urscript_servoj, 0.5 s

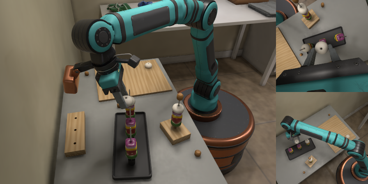R joints -52 22 65 14 105 51, 492 635 217, -31 -2 -95, -6 100 0, 42. Camera 397 1142 660, 8 -78 -63, -100 -9 0
servoj([-0.9073, 0.3819, 1.1271, 0.2417, 1.8371, 0.8893])
rq_move(158)

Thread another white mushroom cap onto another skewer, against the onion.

servoj([-0.9176, 0.3618, 1.2084, 0.2409, 1.7752, 0.8844])
rq_move(172)
